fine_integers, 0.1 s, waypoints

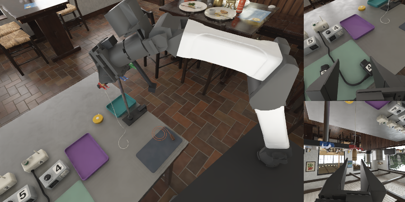R 515 57 334, 66 57 -48, -62 78 8, 31. L 282 350 95, 78 -26 -57, -36 -93 -7, 75. Camera 121 132 651, 55 -33 -77, -58 -81 -6
51452,5653,33416,-6405,20144,4909,3139,28179,35020,9454,26361,-5335,13973,7500

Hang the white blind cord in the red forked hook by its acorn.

48255,3262,34933,-6378,20029,4915,3639,28179,35019,9458,26361,-5337,13975,7500
